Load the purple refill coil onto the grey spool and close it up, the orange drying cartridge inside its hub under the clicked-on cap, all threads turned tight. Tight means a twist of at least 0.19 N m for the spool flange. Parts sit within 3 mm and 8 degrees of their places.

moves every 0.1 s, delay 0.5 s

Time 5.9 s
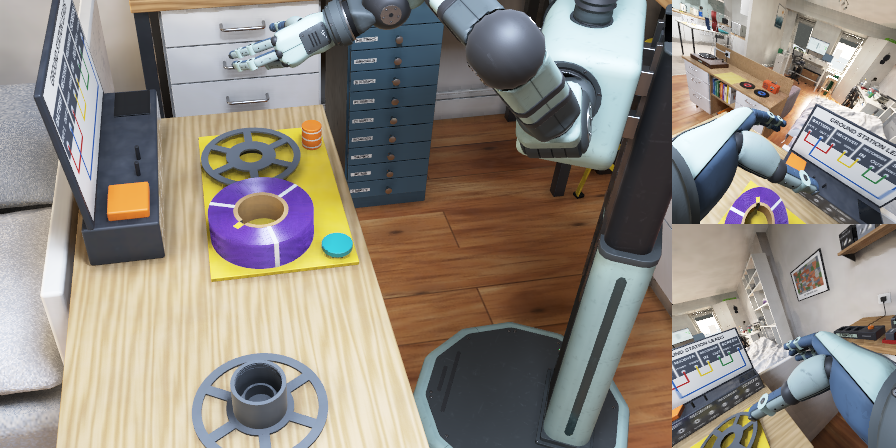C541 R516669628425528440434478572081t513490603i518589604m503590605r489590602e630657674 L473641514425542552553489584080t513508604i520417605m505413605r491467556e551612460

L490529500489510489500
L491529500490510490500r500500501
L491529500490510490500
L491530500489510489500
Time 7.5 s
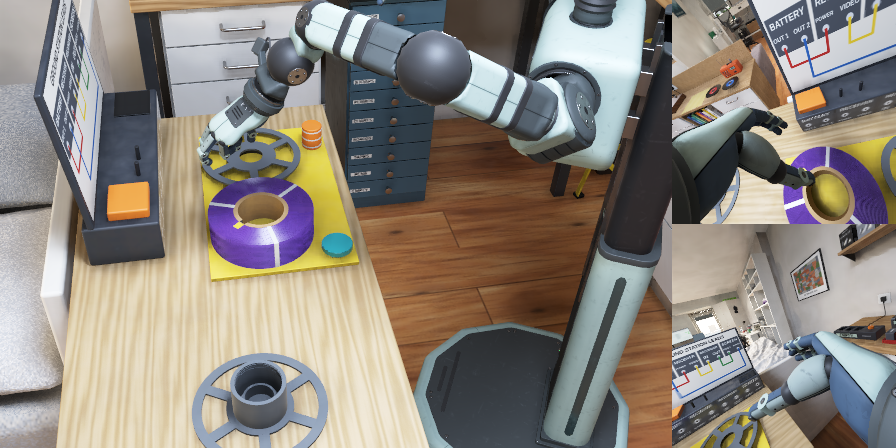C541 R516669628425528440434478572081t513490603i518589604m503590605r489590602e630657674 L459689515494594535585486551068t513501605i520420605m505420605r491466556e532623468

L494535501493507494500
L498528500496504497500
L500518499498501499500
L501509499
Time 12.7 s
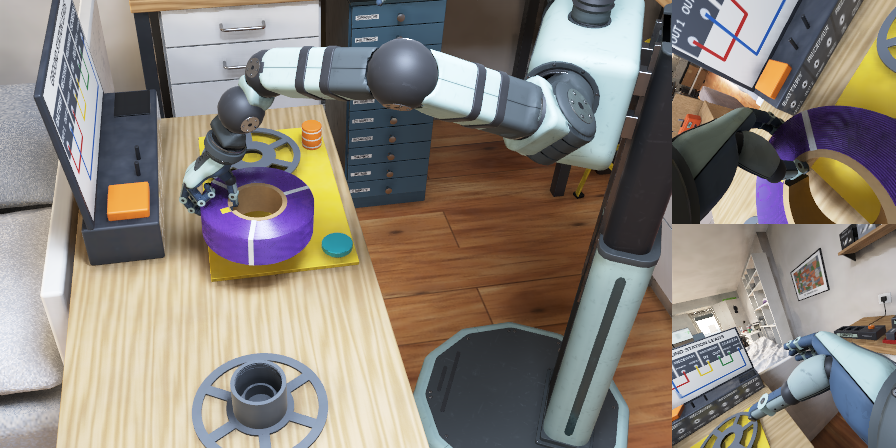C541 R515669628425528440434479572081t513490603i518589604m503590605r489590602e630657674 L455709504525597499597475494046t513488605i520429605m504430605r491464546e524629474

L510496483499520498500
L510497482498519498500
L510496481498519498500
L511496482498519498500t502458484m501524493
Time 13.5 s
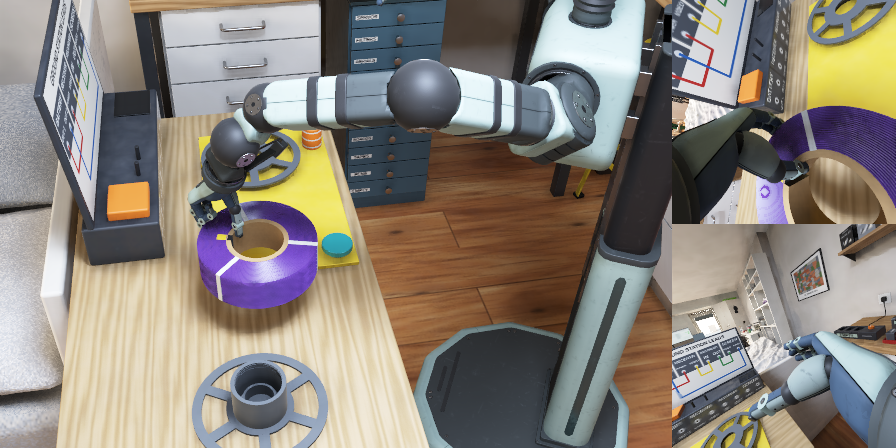C541 R516669628425528440434478572081t513490603i518589604m503590605r489590602e630657674 L460709490522597486578474443046t513488605i520429605m504430605r491464546e530630463

L514496479498519498500
L515496477498519499500
L515496477498519499500e504501496
L515496477497519499500e503500498
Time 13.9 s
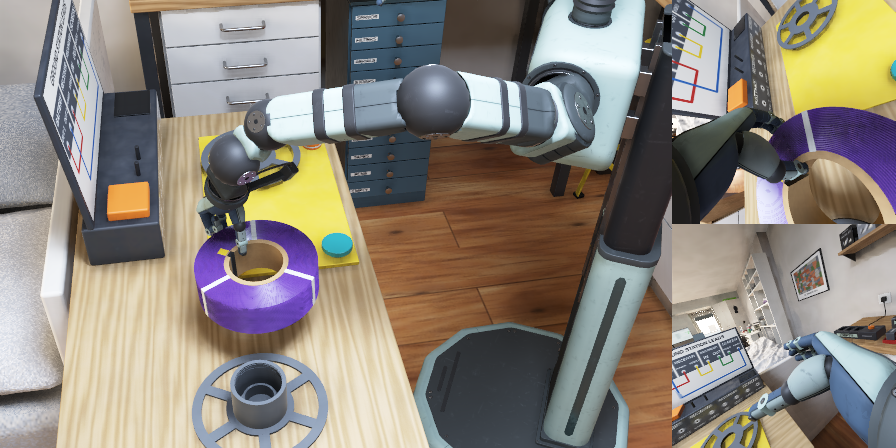C541 R515669628425528440434478572081t513490603i518589604m503590605r489590602e630657674 L464709481518597481559474423046t512488605i521429605m506429605r491464546e533630460

L515496476497520499500e501496503
L515495475497520499500e501492506
L515495474497519499500e501493506
L515495473497519499500e501495505
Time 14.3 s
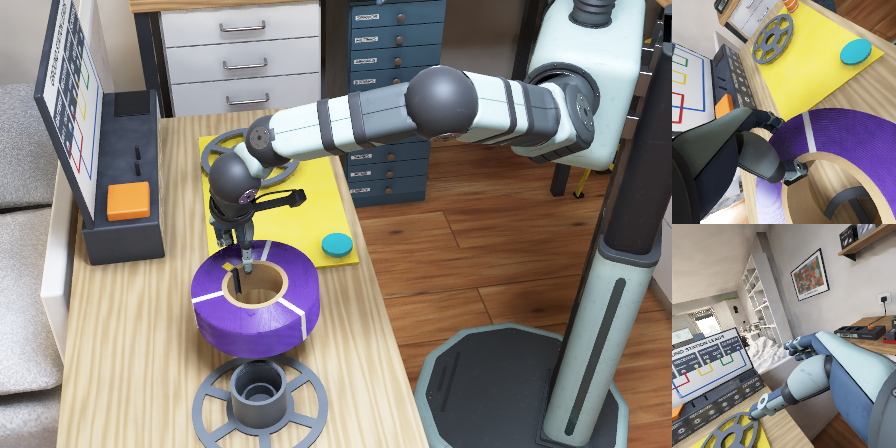C541 R515669628425528440434478572081t513490603i518589604m503590605r489590602e630657674 L469709472512597478535475410046t512488605i521429605m506429605r491464546e535629458

L515496473497519499500t505458484e500495506
L514496474497519500500
L513495475497517500500
L511496481497513500500
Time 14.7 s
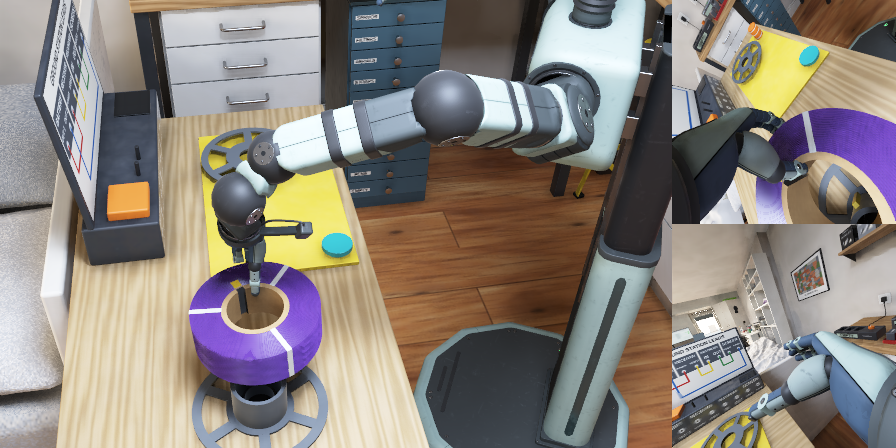C541 R515669628425528440434478572081t513490603i518589604m503590605r489590602e630657674 L474709462505597476509476403046t512488605i521429605m506429605r491464546e536629457

L507498488497508500500
L504499495497504500500
L503500499
L502500501497500502500
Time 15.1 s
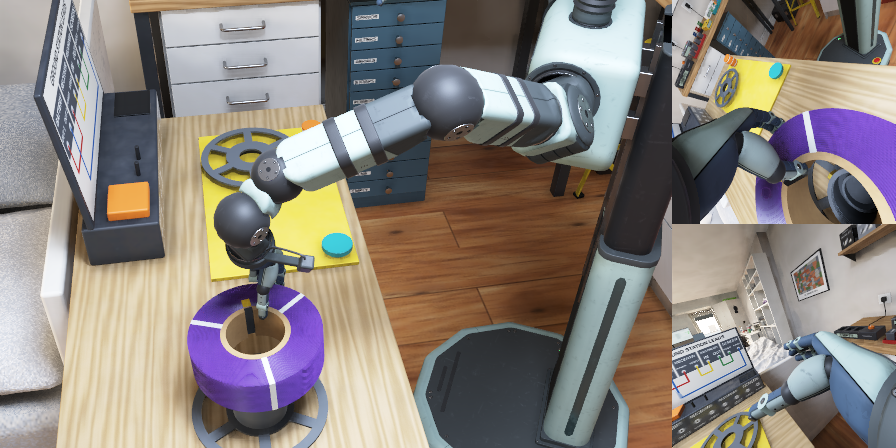C541 R515669628425528440434478572081t513490603i518589604m503590605r489590602e630657674 L479709451499597476485476404046t512488605i521429605m506429605r491464546e536628458

L502498501497500503500t506458484
hold
L502495501497500502500
hold
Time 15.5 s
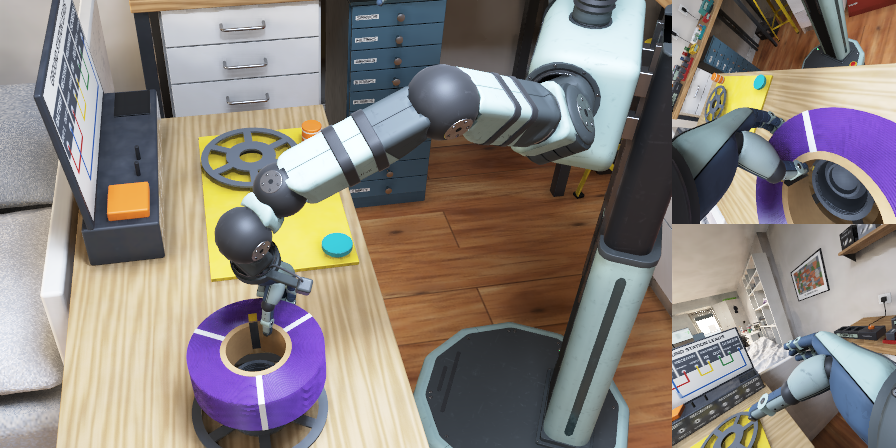C541 R515669628425528440434478572081t513490603i518589604m503590605r489590602e630657674 L482710444496597476469476408046t512488605i521429605m506429605r491464546e534628459

hold
L500497503498500503500
L499500504499501504500
L500504504499501504500
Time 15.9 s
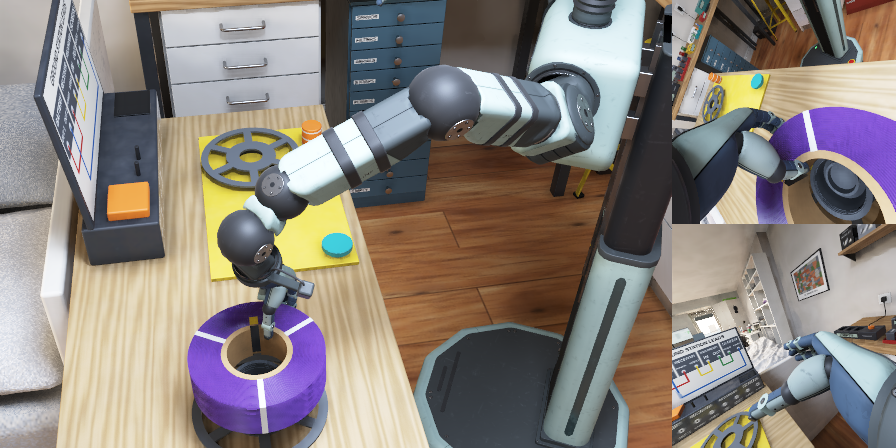C541 R515669628425528440434478572081t513490603i518589604m503590605r489590602e630657674 L482711444494597476469475408046t514488605i521429605m506429605r491464546e535628458

L501507503
L501508502
L501509501498500501500
L501509501t501458483i497525495
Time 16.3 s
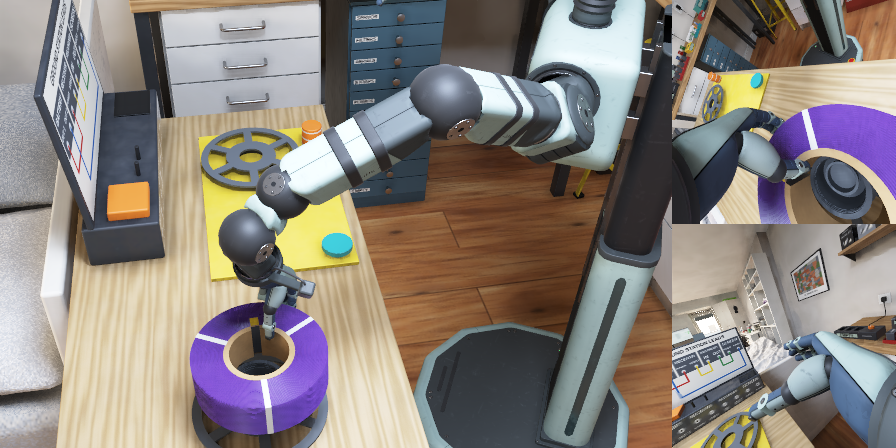C541 R515669628425528440434478572081t513490603i518589604m503590605r489590602e630657674 L482712444493597475470474408047t515489605i521429605m506430605r491464546e535628458

L502510501
L502509501
L502509501
L501507501
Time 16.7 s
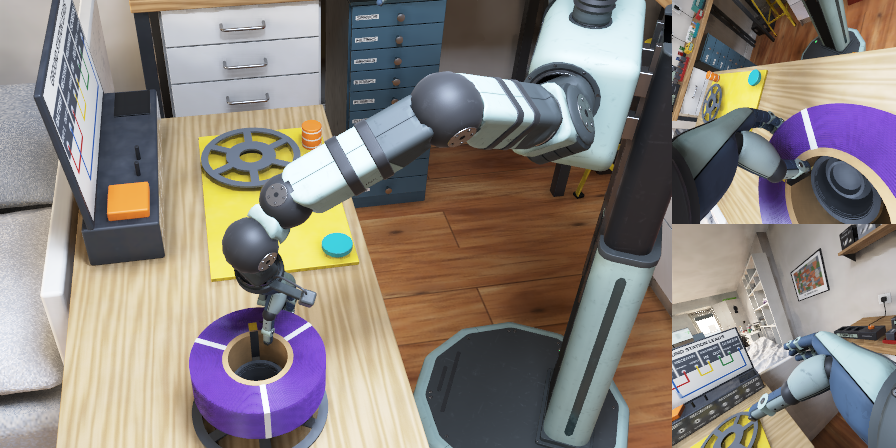C541 R516669628425528440434478572081t513490603i518589604m503590605r489590602e630657674 L481716445490597476470474408047t516489605i521429605m506430605r491464546e535630456

L502505502
L502501502
hold
hold
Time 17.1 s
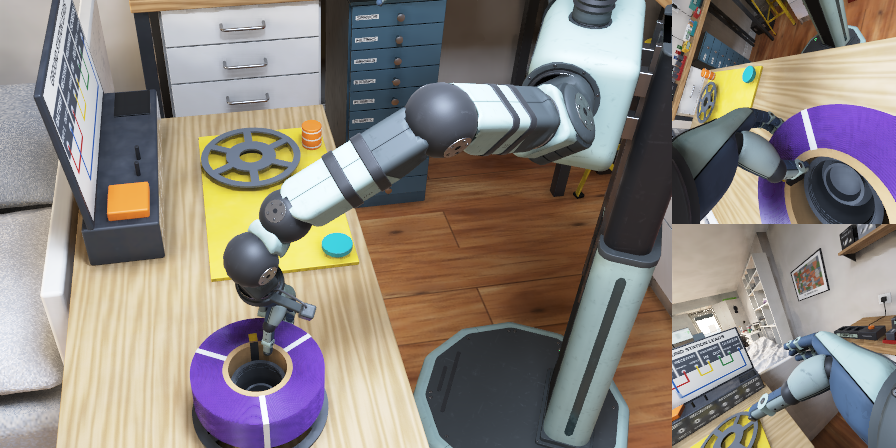C541 R515669628425528440434478572081t513490603i518589604m503590605r489590602e630657674 L481721444490597477470475408047t515488605i520429605m506430605r491464546e534633455

hold
hold
hold
L502495502
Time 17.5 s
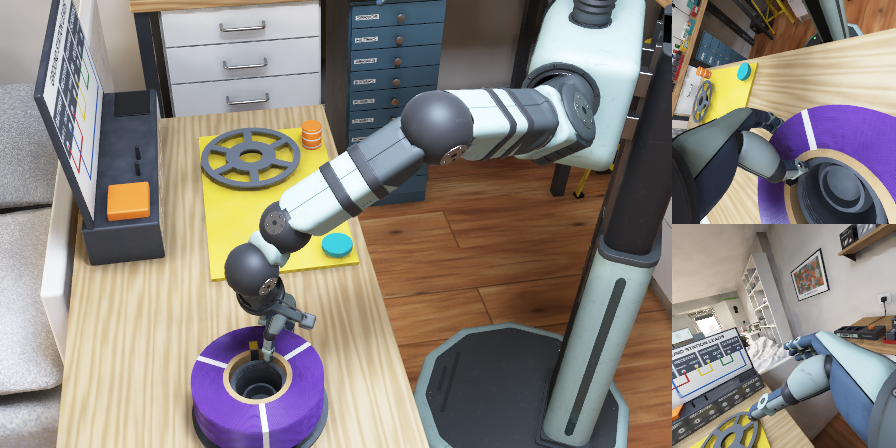C541 R515669628425528440434478572081t513490603i518589604m503590605r489590602e630657674 L481726445490597477470475408047t514488605i520429605m506430605r491464546e533635455

hold
hold
hold
L501498501500500500500t500477495i498513499m500513498
